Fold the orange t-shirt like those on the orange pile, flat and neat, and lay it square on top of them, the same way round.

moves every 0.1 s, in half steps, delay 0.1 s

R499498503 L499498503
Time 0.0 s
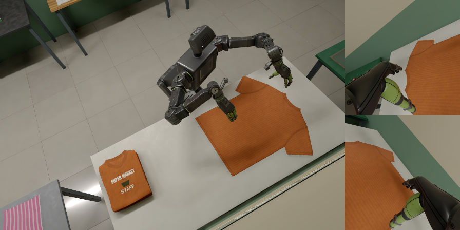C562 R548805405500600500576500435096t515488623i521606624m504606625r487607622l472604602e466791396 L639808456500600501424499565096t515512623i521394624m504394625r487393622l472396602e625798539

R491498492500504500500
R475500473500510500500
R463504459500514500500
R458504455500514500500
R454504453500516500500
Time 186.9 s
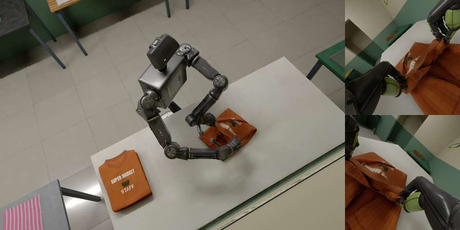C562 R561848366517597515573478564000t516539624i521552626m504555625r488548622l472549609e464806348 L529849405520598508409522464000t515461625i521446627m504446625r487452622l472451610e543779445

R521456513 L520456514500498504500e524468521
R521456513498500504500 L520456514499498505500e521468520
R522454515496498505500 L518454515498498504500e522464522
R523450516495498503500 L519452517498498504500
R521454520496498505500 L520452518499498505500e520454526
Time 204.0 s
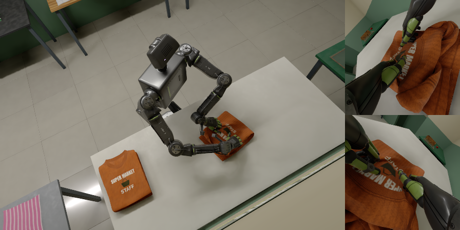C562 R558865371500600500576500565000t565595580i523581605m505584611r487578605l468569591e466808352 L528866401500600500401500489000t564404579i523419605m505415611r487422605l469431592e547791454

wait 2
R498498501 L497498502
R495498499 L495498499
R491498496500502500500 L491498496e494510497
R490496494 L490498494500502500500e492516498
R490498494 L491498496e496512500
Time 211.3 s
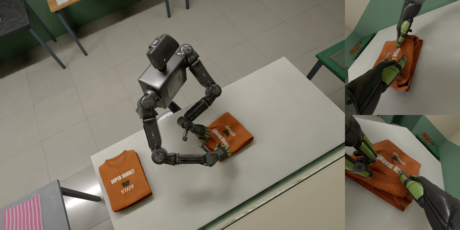C562 R535858351500600500580500560000t565595580i523581605m505584611r487578605l468569591e443804339 L505859385500600500401500515000t564404579i523419605m505415611r487422605l469431592e531807445

R478498485500502500500 L482502492498514501500e487514498
R478502485500504500500 L479504491498514501500e486516499
R479504487500504500500 L479504491500514500500e485512497
R479506487 L481506490500512500500e485510497
R479508487500502500500 L482508489497512499500e486512499
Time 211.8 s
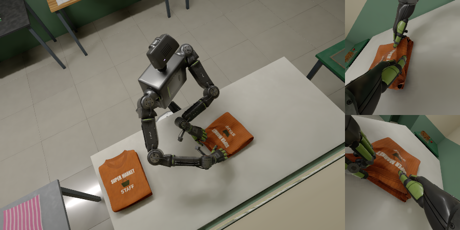C562 R529858346500600500582500558000t565595580i523581605m505584611r487578605l468569591e437802338 L499860382500600501404500527000t564404579i523419605m505415611r487422605l469431592e527809445

R480508486500504500500 L483506491497512499500e486514499
R480506486 L482506492500512500500e486512499
R480506489500502500500 L482506492500512500500e486512499
R482504489500502500500 L484506493500512500500e488512500
R485506490500504500500 L487506494500510500500e489512502
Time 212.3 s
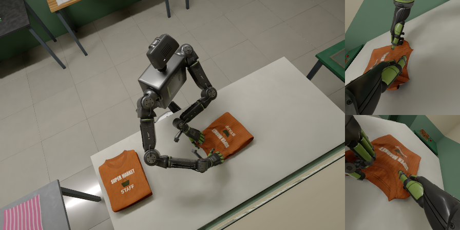C562 R524861342500600500583500556000t565595580i523581605m505584611r487578605l468569591e432802337 L495863379500600501408500538000t564404579i523419605m505415611r487422605l469431592e524813445

R486506492 L488504495498508501500e488512503
R486506492 L488504495498508501500e488512503
R487504494498502501500 L491506496500508500500e488512503
R488504495 L491504496500508500500e489510502
Le494506501
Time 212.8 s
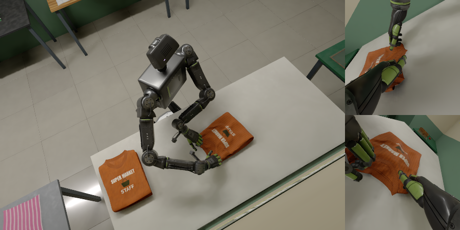C562 R520863339500600500584500554000t565595580i523581605m505584611r487578605l468569591e429802337 L492865376500600501411500545000t564404579i523419605m505415611r487422605l469431592e521816446

hold
R501496502
hold
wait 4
R499474503 L500476500
R499448503 L500454496
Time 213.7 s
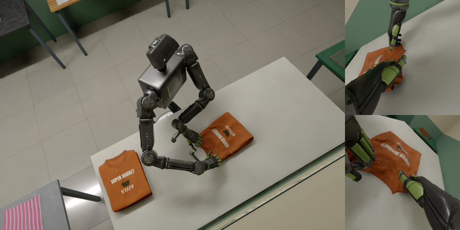C562 R520863339500600500584500554000t565595580i523581605m505584611r487578605l468569591e429802337 L491865376500600501411500547000t564404579i523419605m505415611r487422605l469431592e520817446

R498432501 L501442495
R498434501 L502440496
R502440503500498500500 L507444496499496498500
R506450506500496500500 L511450496499490498500e502474483
R514456513500494500500 L519454501500484500500e508466482
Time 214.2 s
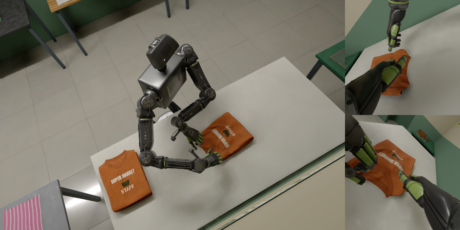C562 R520847339500600500584500555000t565595580i523581605m505584611r487578605l468569591e427797335 L492850374500600500411500545000t564404579i523420605m505415611r487422605l469431592e521812443

R525458523500494500500 L525456507500480500500e516460484
R537458532500492500500 L534458515500478500500e530446487
R548458539500492500500 L545458522500476500500e546426492
R560462548500492500500 L555462531500476500500e553420499
R569468555500492500500 L562466538500476500500e555428512
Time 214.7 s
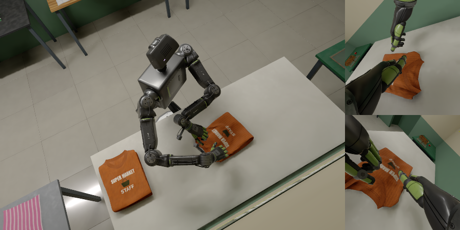C562 R531835347500600500579500561000t565595580i523581605m505584611r487578605l468569591e440795335 L503838378500600500403501524000t564404579i523420605m505415611r487422605l469431592e531795440

R577470562500492500500 L568468546500476500500e559438526
R581474568500494500500 L573472550500476500500e557448534
R586478573499494498500 L577478553502478499500e554460541
R588482572499494498500 L578482554503480501500e555448547
R587486570499494498500 L575486554501482502500e551434549
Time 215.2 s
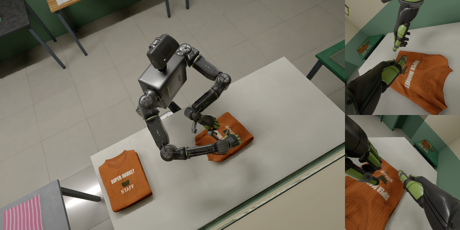C562 R554829365500600500575500566000t565595580i523581605m505584611r487578605l468569591e464793342 L524832391500600500400500502000t564404579i523420605m505415611r487422605l469431592e547780450

R583490567499494498500 L572490553500482500500e545430550
R576494563499494498500 L566494550502484499500
R564496555 L557496543502488499500e527446542
R538496533500498500500 L534496527500494500500e514452524
L510496510e501474506
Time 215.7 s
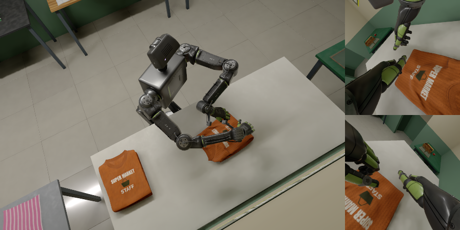C562 R572828380499600500572500569000t564595580i523581605m505584611r487578605l468569591e482789356 L540830402500600499401500490000t564404579i523420605m505415611r487422605l469431592e556765461

Le500498500
L496500500502500499500
hold
hold
L501498502
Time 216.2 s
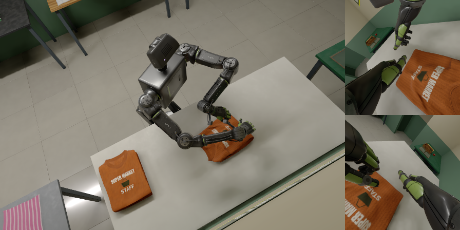C562 R572828379500600500572500569000t564595580i523581605m505584611r487578605l468569591e482789356 L540830402500600500401500490000t564404579i523420605m505415611r487422605l469431592e556765461

Lt503502502i500499502
Lt512522515i499494511m500498503r500499502
Lt506553534i499485519m500491509r500493508l501495506
Lt477580541i499478515m499485511r501482514l502483513
Lt442586529i499483507m499486509r501479513l503470511
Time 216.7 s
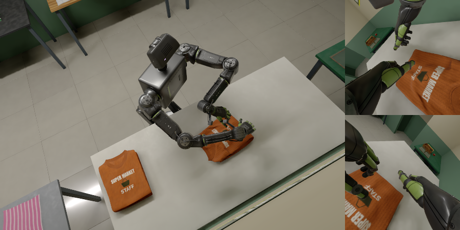C562 R572828379500600500572500569000t564595580i523581605m505584611r487578605l468569591e482790356 L540830402500600500401500490034t570453612i522402623m505406620r487413615l469424599e556765461

Lt450554513i499493501r501483507l503474504
Lt467528499i499499500m500494502
Lt488511497m500495501r500495500
Lt494506498l500497499
Li500499500
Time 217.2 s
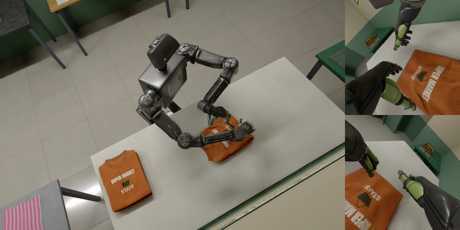C562 R572828379500600500572500569000t564595580i523581605m505584611r487578605l468569591e482790356 L540830402500600500401500490096t517510624i521395624m504394625r487394622l472398603e556765461

hold
hold
Rt501499501i500500502
Rt511481512i499505510m500503502r500501502l500500501
Rt507450532i499516518m500508507r500505507l501504506
Rt482422542i498522516m500513511r501517514l502516513
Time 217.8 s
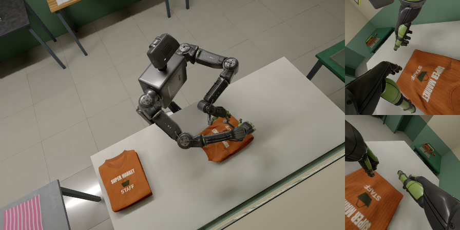C562 R572828379500600500572500569000t567592583i523582609m505584612r487578606l468569591e482790356 L540830402500600500401500490096t515512623i521394624m504393625r487394621l472396602e556765461

Rt447414531m500518511r501524513l503529511
Rt446438513i499505501r501521508l502531503
Rt468468500i500502500m500508503r500511502l502517499
Rt491487497m500502500l502503500
Rt494496499l502499501
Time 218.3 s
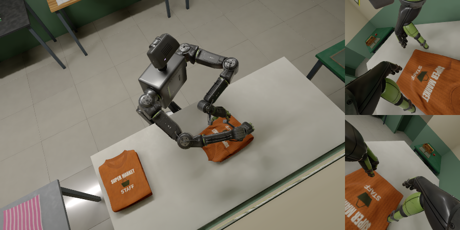C562 R572828379500600500572500569096t521490624i521605624m504606626r487606622l471604602e482790356 L540830402500600500401500490096t515512623i521394624m504393625r487394621l472396602e556765461

R494502497l501501500 L495504499
R481512483499498498500 L490516494
R469524470 L487530489
R464534461500498500500 L483540487500502500500
R463542464500496500500 L483546487
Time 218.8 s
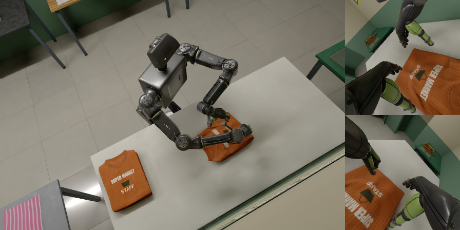C562 R568832375500600500571500570096t516488623i521606624m504606625r487607622l472603603e477793352 L538835400500600500400500490096t515512623i521394624m504393625r487394621l472396602e554769458

R467548466500496500500 L484552488
R471552473500496500500 L488554491498502501500
R479556480 L491554496e491526489
R487556489500498500500e492520502 L496554500500502500500
R492556498500498500500 L497550502
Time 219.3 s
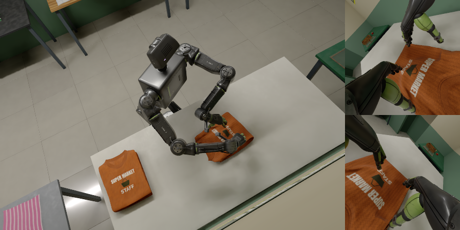C562 R561847367501600500569500572096t516488623i521606624m504606625r487607622l472603603e471801350 L535850397500600500400500492096t515512623i521394624m504393625r487394621l472396602e551777454

R498548501 L498544501
R499550505 L499542503
R500534504 L499528503
R499516503 L499512503
hold
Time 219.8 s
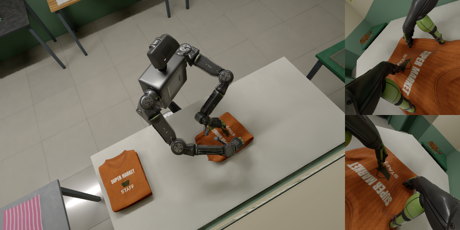C562 R560859366501600500569499573096t516488623i521606624m504606625r487607622l472603603e471804353 L535861397500600500400500492096t515512623i521394624m504393625r487394621l472396602e549783453

hold
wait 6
R499500503 L499500503
hold
R498500504 L499502503
R498500504
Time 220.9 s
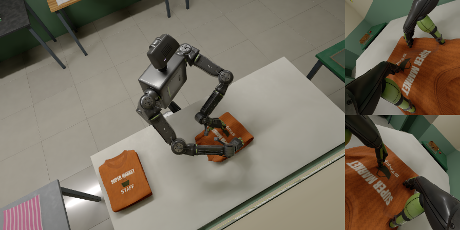C562 R560859366501600500569499572096t516488623i521606624m504606625r487607622l472603603e471804353 L535861397500600500400500492096t515512623i521394624m504393625r487394621l472396602e549783453

L499500503
R499500503 L499500503
R499500503 L499502503
R499502503
L498500501
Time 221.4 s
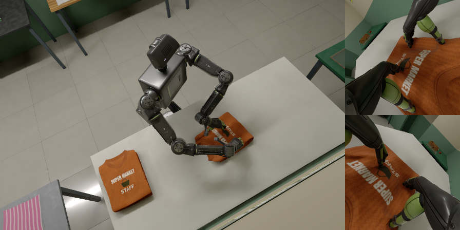C562 R560860366501600500569499572096t516488623i521606624m504606625r487607622l472603603e471805353 L535862397500600500400500492096t515512623i521394624m504393625r487394621l472396602e549784453

R499500503 L498500501
L499502503
R499500503
L499502503
R498500504
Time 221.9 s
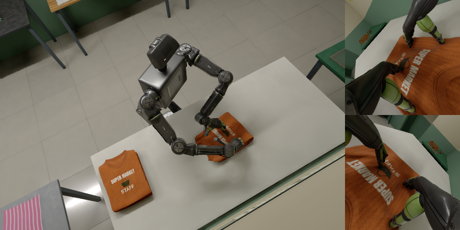C562 R560861366501600500569499572096t516488623i521606624m504606625r487607622l472603603e471805353 L535862397500600500400500492096t515512623i521394624m504393625r487394621l472396602e549784453

R498500504 L499500503
R498500501
hold
hold
hold
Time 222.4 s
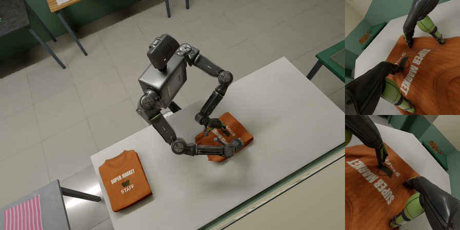C562 R560861366501600500569499572096t516488623i521606624m504606625r487607622l472603603e471805353 L535863397500600500400500492096t515512623i521394624m504393625r487394621l472396602e549784453

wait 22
R499502503 L499502503
R499506503 L499504503
R498506504 L499504503
R499504503 L499504503
R499502503t499500500
hold
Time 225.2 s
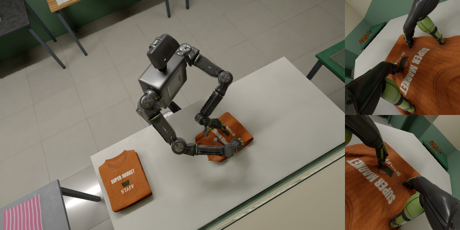C562 R560863366501600500569499572096t516488623i521606624m504606625r487607622l472603603e472806354 L535864397501600500400500492096t515512623i521394624m504393625r487394621l472396602e549785453

L499500503
Rm499501500 L499500503500504500500
L499500505501508502500i500501500
L500498507498510501500
R499500503m500500501 L500500507498510501500m500501500
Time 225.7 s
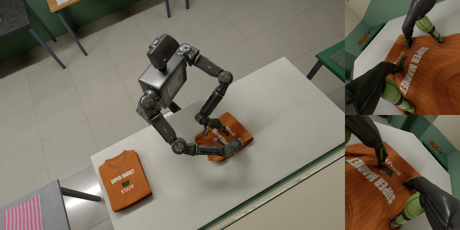C562 R560863366501600500569499572096t515488623i521606624m504606625r487607622l472603603e472806354 L535864398500600500400500497096t515512623i521394624m504393625r487394621l472396602e549785454

L498500508500510500500t500501500
L499500510500512500500
L499500510500512500500t499500500
L500500507500510500500
L499500505i501501500
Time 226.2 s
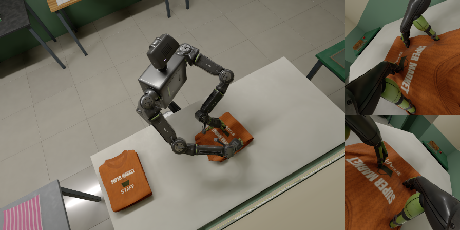C562 R560863366501600500569499572096t515488623i521606624m504606626r487607622l472603603e472806354 L535865399500600500400501506096t515512623i521394624m504394625r487394621l472396602e551784456

Rt501500500m500501499 L500500504498504501500
Lm500499500
R499500503 L499500503501502502500i500501500
Rt500501500 Li500504501
Li500506502
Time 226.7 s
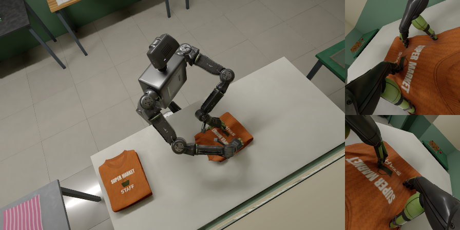C562 R561863366501600500569499572096t515487623i521606624m504606625r487607622l472603603e472806354 L535865400500600500400500509096t515512623i521395624m504394625r487394621l472396602e552784457

Li500508503
Li500508503
hold
Rm501500500 Li500504501m499500501
Li500502500
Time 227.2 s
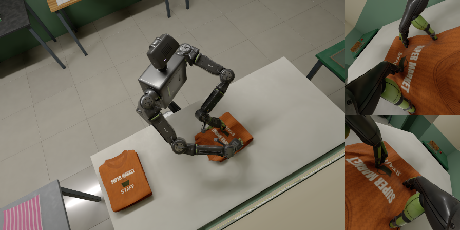C562 R560863366501600500569499572096t515488623i521606624m504606625r487607622l472603603e472806354 L535865400500600500400500509096t515512623i521403627m504394626r487394621l472396602e552784457

Rt500501500 Li500500499
Rt500502500 Li500499499
Rr501500500
Rt500503500 Li499501501m500499499
Li499503501
Rt500503501m500501501 Li500502500
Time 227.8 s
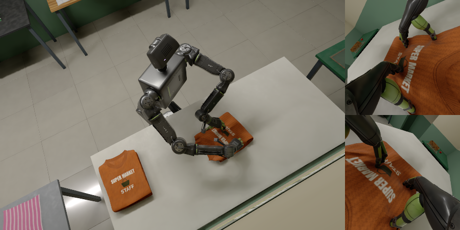C562 R560863366501600500569499572096t515491623i521606624m505607625r488607621l472603603e472806354 L535865399500600500400500509096t515512623i520403626m504393625r487394621l472396602e552784456

Li500501500
Rr499500500 Li500499500
Rt501501500m499500500
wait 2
Lm500501500
Rt500502500
Rt500502501 Li501499500
Rm500500499
Lt500501500i501499499
Rt500501500 Li500499499
Rt500500499 Li500498499
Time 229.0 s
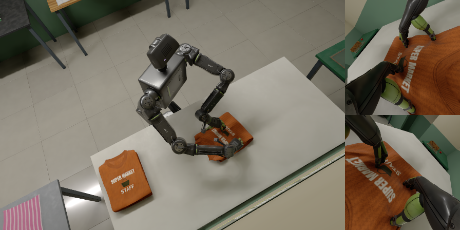C562 R560863366501600500569499572096t516492624i521606624m504606625r487607621l472603603e472806354 L535865400500600500400500509096t515513623i521402626m504394625r487394621l472396602e552784457

hold
Rt500501500 Li500499500
Rt500500501 Lt500499500i500501500
Rm500500501
Rt500501500r501500500 Li500503501m501500501
Rt500501500 Li500504502
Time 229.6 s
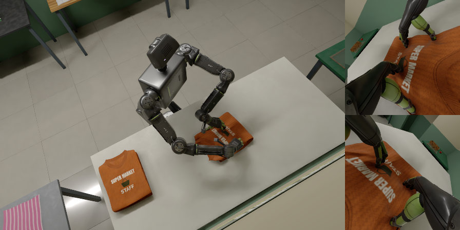C562 R561863366501600500569499572096t516491623i521606624m504607625r487607621l472603603e472806354 L535865400500600500400500509096t515512623i521402626m504394625r487394621l472396602e552784457

hold
Li500502500
Rr499500500 Li500500499
Li500497499
Li500497499
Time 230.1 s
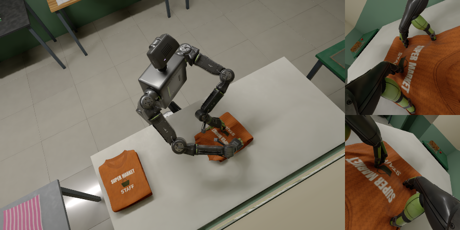C562 R561863366501600500569499572096t516492623i521606624m504606626r488607621l472603603e472806354 L535865400500600500400500509096t515512623i521404627m505394626r487394621l472396602e552784457

Li500499500m499500500
Li500499499m499500499
Li500499500
Li499500500
Li500502501
Li500501500m500501500
Rm500500499
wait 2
Lm500500501
hold
Rm500500501
Li500501500
Rr501500500
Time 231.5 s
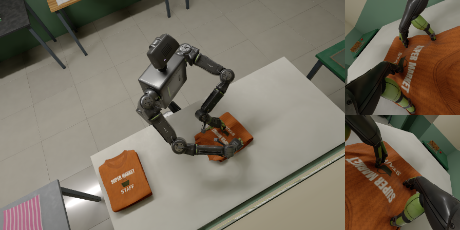C562 R560863366501600500569499572096t516492623i521606624m504606625r487607621l472603603e472806354 L535865400500600500400500509096t515512623i521403626m504394626r487394621l472396602e552784457

Li500502501
hold
Li500502501
Rr499500500
hold
R498502501 L499500503i501500500
L499502503m501500499
Li500499499
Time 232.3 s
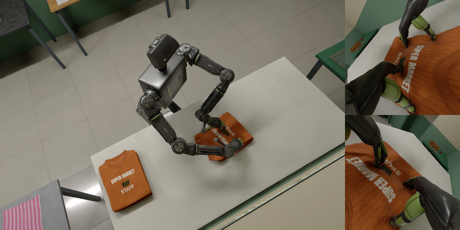C562 R560863366501600500569499572096t516492623i521606624m504607625r487607621l472603603e472806354 L535865400500600500400500509096t515512623i521404627m504394626r487394621l472396602e552784457

R498500501500502500500 L502502503500502500500i500499499
R497502499500506500500 L506502503500506500500i500498499
R498502497498508501500 L509500504498508501500i500501500
R498502497498510501500 L510500506498510501500i500502501m500500501
R497502495498512501500m499499500 L513502506500512500500i500503501r500499500
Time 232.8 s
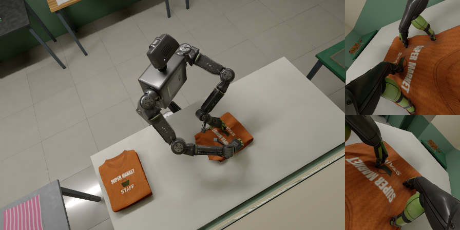C562 R560863366501600500572499570096t515492623i521606624m504607625r487607621l472603603e470806353 L536865400500600499401500514096t515512623i521403626m505394625r487394621l472396602e553783458

R497502495498512501500r500499500 L515502505500512500500m499500501
R496504493500514500500 L515502505500514500500i499500500
R496504493500516500500 L517502506501514502500i500499500
R496502493499516503500m499499500r501500501 L520502507501514502500t499500499i500499500
R496504493499518503500 L520502507501516502500t499502499i500499500
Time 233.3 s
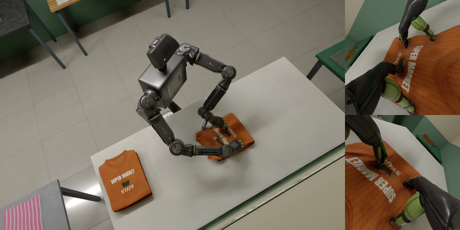C562 R560863364501600500580499561096t515492623i521606624m504607625r487607621l472603603e467807352 L540865401500600500403500525096t515512623i521404627m504394626r487393621l472396602e556781462

R496504493498518501500 L520502507498518501500t499503498
R493504492500520500500m499498501r500499500 L522502506498518501500
R493504492500520500500t501500500 L525502507501520502500t500502499i500498499m500499499r500500501
R493502492498520501500 L525502507501520502500t500499500
R493504495499522503500 L526502506501520502500t500498501
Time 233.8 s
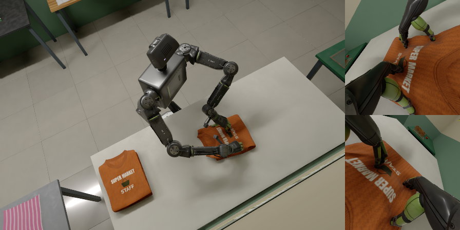C562 R559864362502600500588499547096t515492623i521606624m504607625r488607622l472603603e463808349 L546865402500600500409501541096t515515621i520403626m504394625r487393622l472396602e559778469

R493504495499524503500 L525502504500520500500t500498502m500499500
R493504495498524501500 L527502503500522500500
R493504495498522501500 L528502505501522502500t500499501r500501499
R493504495501522502500t502500500 L530502504501522502500i500501500
R494504497501524502500 L529502502500522500500i500501501m501499501
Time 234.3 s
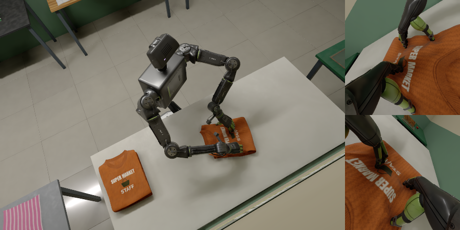C562 R558863361501600499595499530096t515492623i521606624m504607625r488607622l472603603e460808348 L552866402500600500418500557096t515513623i521402626m504393625r487393622l472396602e562776474

R492504498498524501500r499500500 L529502502500522500500i500502501
R492504498498524501500m499498500 L529502502501522502500
R492504498499524503500 L531502501501522502500
R493504500499524503500 L531502501501522502500m500499500
R494504501501524502500 L528504500500522500500
